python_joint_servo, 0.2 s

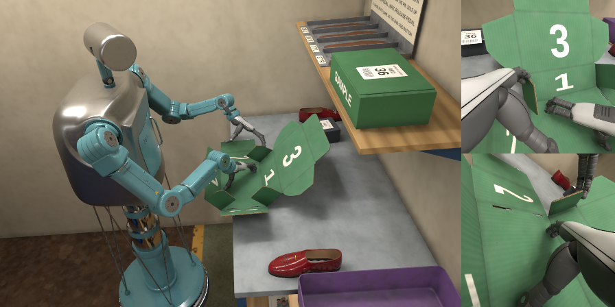R joints 31 3 -53 82 16 -59 12, 450 63 846, 2 2 -100, 75 66 2, 96, tips 15 -37 105, 21 130 107, 4 130 107. L joints 21 27 -14 101 53 -72 40, 483 162 962, -16 -67 -72, -97 -3 24, 96, tips 15 36 106, 23 -132 106, 4 -131 108. Torso joints 393. Base. Camera 485 -1147 1901, -4 80 -60, 100 -1 -8
right.servo_j([0.543, 0.053, -0.924, 1.434, 0.280, -1.028, 0.208])
right.gripper.move(0.096)
right.move_thumb(0.015, -0.037, 0.105)
right.move_index(0.021, 0.130, 0.107)
right.move_middle(0.004, 0.130, 0.107)
left.servo_j([0.370, 0.477, -0.240, 1.771, 0.933, -1.259, 0.700])
left.gripper.move(0.096)
left.move_thumb(0.015, 0.036, 0.106)
left.move_index(0.023, -0.132, 0.106)
left.move_middle(0.004, -0.131, 0.108)
torso.move(0.393)
base.move(0.000, 0.000, 0.000)

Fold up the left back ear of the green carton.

right.servo_j([0.536, 0.051, -0.925, 1.403, 0.278, -1.008, 0.208])
right.move_thumb(0.017, -0.029, 0.111)
right.move_index(0.021, 0.129, 0.108)
right.move_middle(0.004, 0.127, 0.111)
left.servo_j([0.303, 0.509, -0.225, 1.856, 0.959, -1.264, 0.686])
left.move_thumb(0.015, 0.036, 0.107)
left.move_index(0.020, -0.128, 0.108)
left.move_middle(0.004, -0.130, 0.108)
